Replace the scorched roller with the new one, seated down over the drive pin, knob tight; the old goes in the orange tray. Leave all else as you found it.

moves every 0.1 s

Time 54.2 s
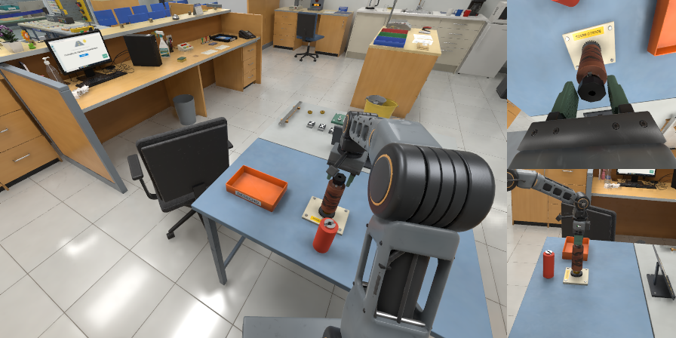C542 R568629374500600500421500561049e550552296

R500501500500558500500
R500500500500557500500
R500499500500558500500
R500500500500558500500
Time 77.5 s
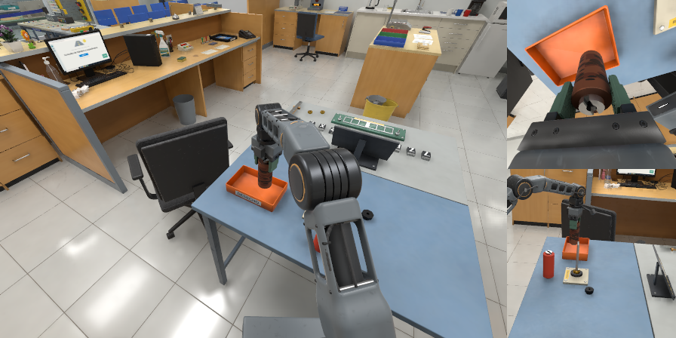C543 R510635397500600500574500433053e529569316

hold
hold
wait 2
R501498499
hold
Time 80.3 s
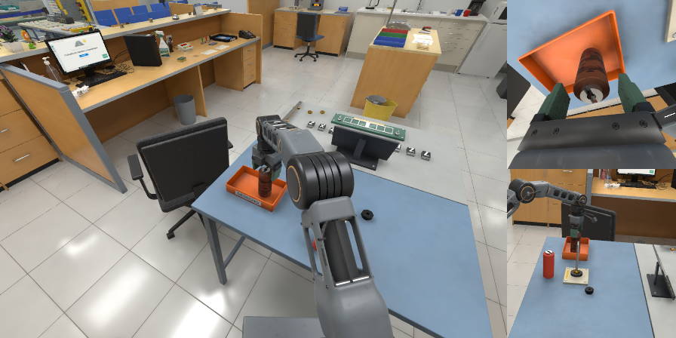C543 R511646400500600500574500433080e529574320

R502466497500506500500
R506471492500509500500
R512479485500510500500
R519490476499510500500
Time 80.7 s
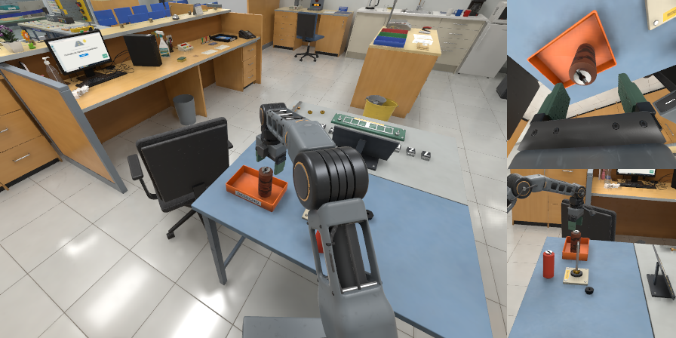C543 R514634395500600500565500424080e530568315

R524498470499509500500
R529503464500509500500
R532503459500510500500
R534503456500510499500
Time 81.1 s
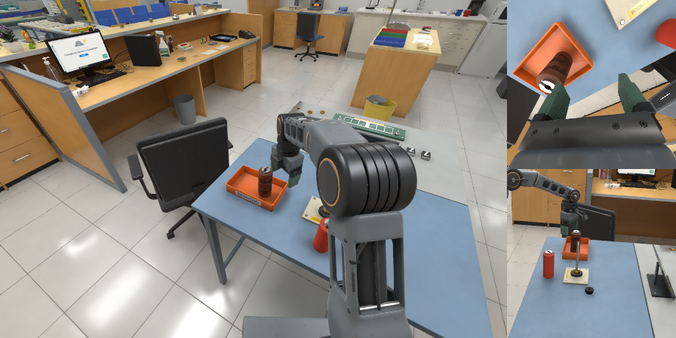C543 R527635380499600500553501415080e536556302

R535503456500510499500
R535504456499510500500
R534504456499510500500
R534503456499510500500
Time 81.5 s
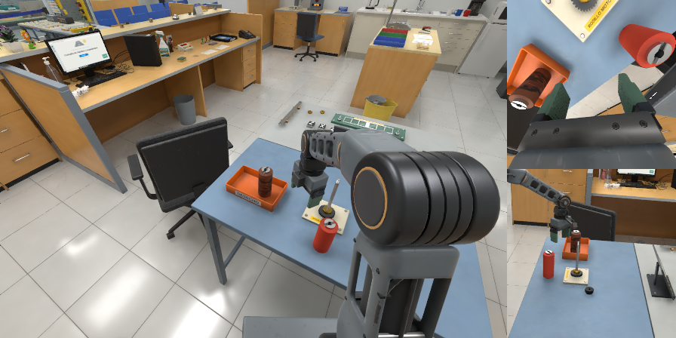C542 R541636361500600500540501408080e541548287

R533503459500509500500
R530503463500509500500
R526503468499510499500
R520502474499510499500
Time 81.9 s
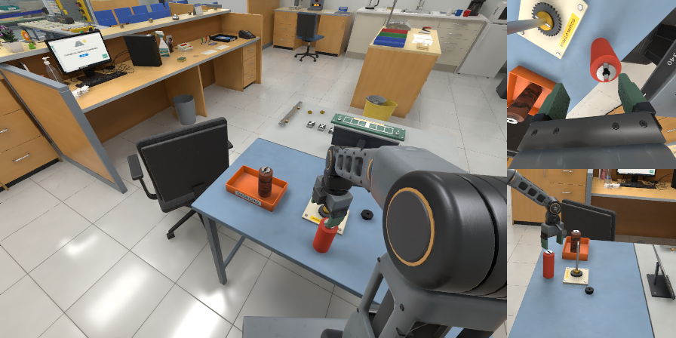C542 R553637346500600500527500404080e544544275

R516501480499509499500
R509500489500505500500
R504500497500502500500
hold
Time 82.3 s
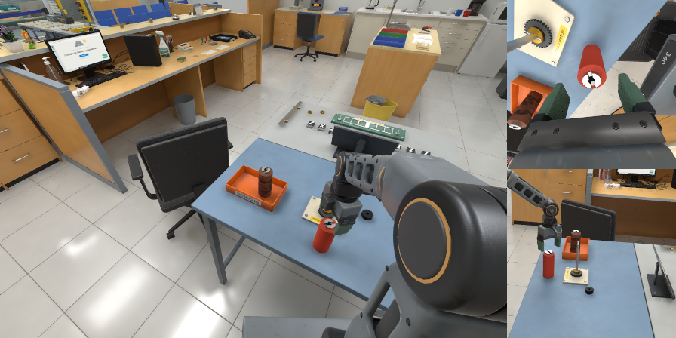C542 R556637342500600500520500402080e544543270

hold
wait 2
R499500500
R499501501
hold
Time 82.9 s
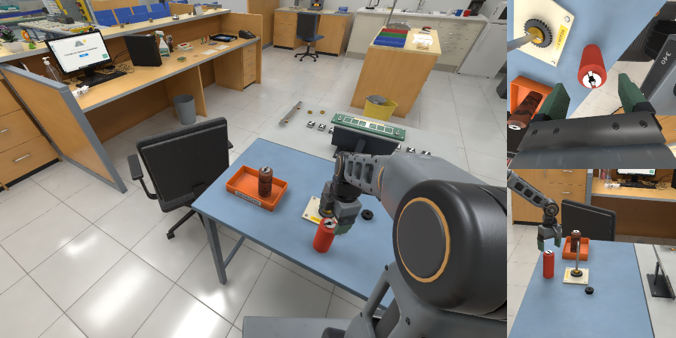C542 R556637342500600500521500402080e544543271

hold
hold
R500510499
R500521499
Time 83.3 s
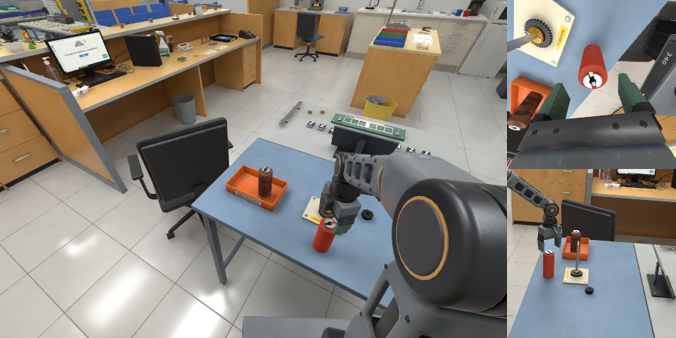C542 R556639342500600500521500402080e544543272

R500527499
R499526500
R499521499
R500515500
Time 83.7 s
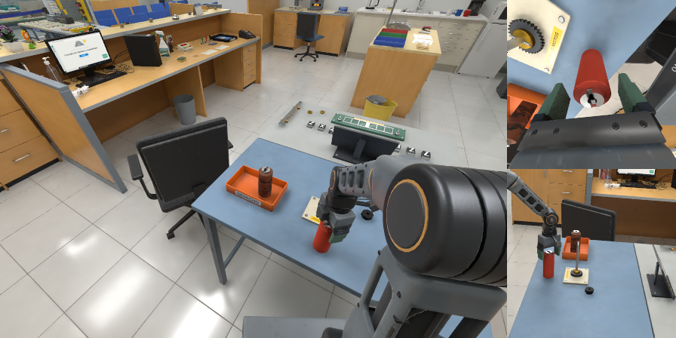C542 R556649342500600500521500402080e545545278

R500507500
R500502500
hold
R500500500500500500460
R500500500500500500460
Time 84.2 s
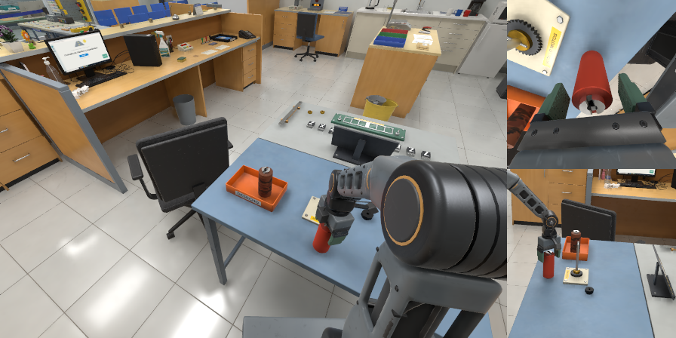C542 R556651342500600500521500402080e545545279

R500500500500500500460
hold
R500500500500500500460
R500500500500500500460
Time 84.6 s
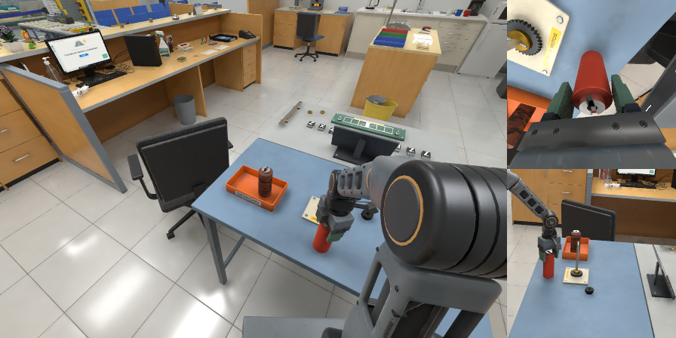C542 R556651342500600500521500402056e545545279

R500500500500500500460
R500500500500500500490
R500500500500500500490
R500500500500500500490
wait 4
R500491500
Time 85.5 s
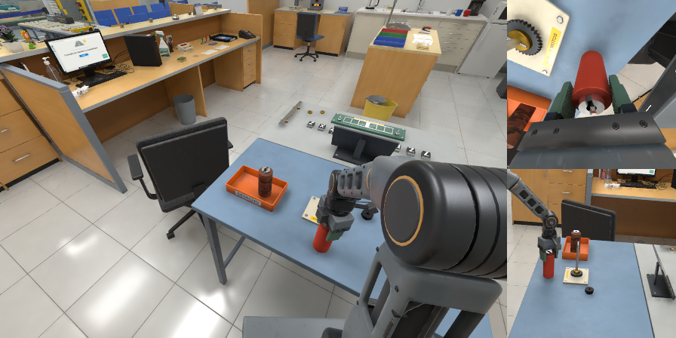C542 R556651342500600500521500402054e545545279

R500480500500498500500
R500466500500494500500
R500456500500489500500
R500449500500487500500
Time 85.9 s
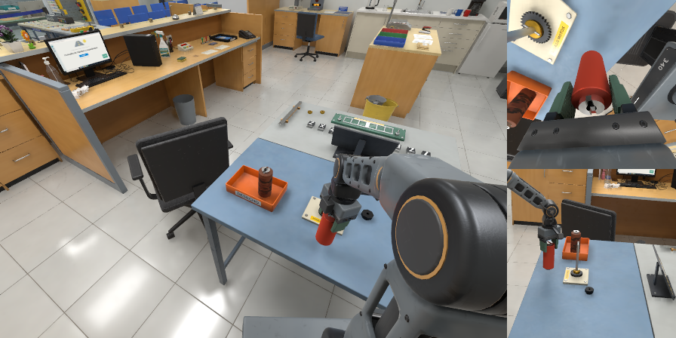C543 R556639342500600500529500404054e544543271

R500446499500486500500
R500445500500486500500
R500445501500487500500
R503446507500487500500
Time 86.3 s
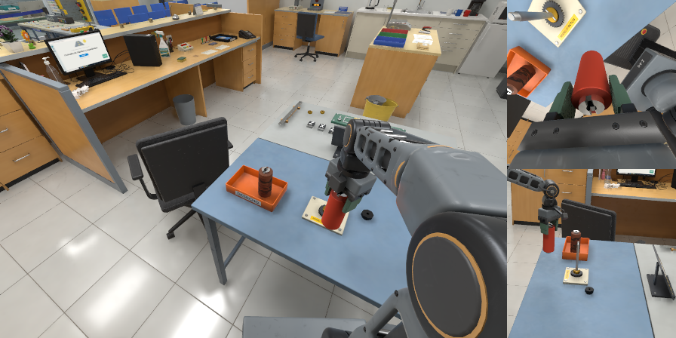C542 R556614342500600500549500413054e542542262

R506449515500486500500
R511460529500486500500
R514473539500487500500
R517486545500487500500
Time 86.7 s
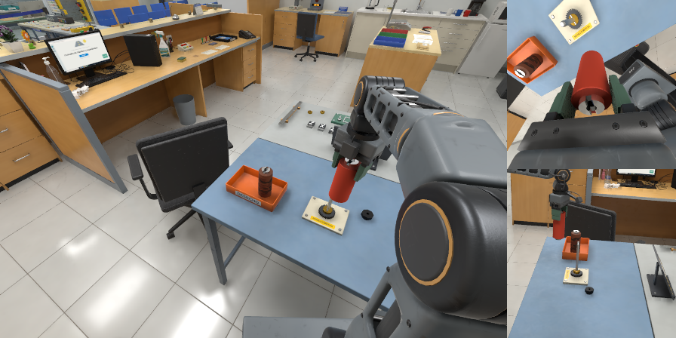C543 R561599355500600499565499424054e544543270

R517495544501487500500
R515500539501486500500
R512501533501486500500
R510500526501487500500
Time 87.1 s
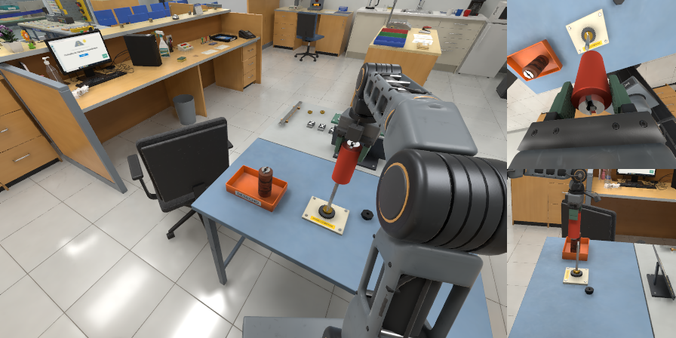C543 R566599371500600500579500439054e548548286

R507500519501488500500
R504500510500492500500
hold
hold
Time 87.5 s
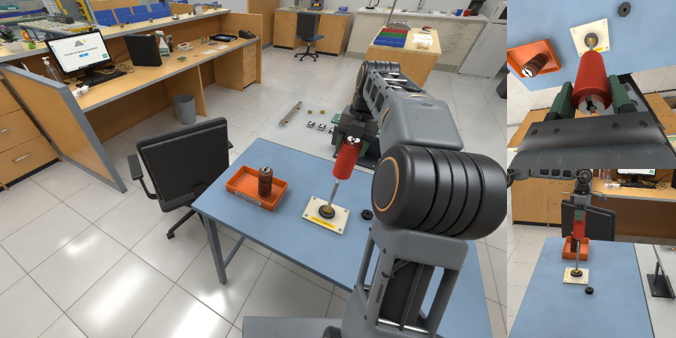C543 R568599374500600499584500446054e549550292

hold
hold
R500506500
R500513501
